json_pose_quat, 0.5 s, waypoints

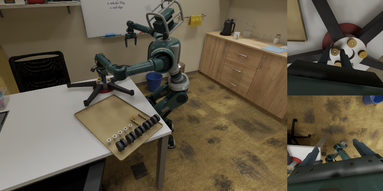R 368 -401 232, 1 0 -100, -70 -72 -1, 110. L 521 154 87, 0 0 -100, 64 -77 0, 33. Base. Camera 84 1297 733, 8 -83 -56, -100 -9 -1
{"right": {"position": [0.368, -0.401, 0.232], "rotation": [0.001, -0.927, 0.376, -0.004], "gripper": 0.110}, "left": {"position": [0.521, 0.154, 0.087], "rotation": [0.001, -0.940, -0.341, 0.000], "gripper": 0.033}, "base": [0.000, 0.000, 0.000]}

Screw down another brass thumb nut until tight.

{"left": {"rotation": [0.001, -0.604, -0.797, 0.000], "gripper": 0.020}}
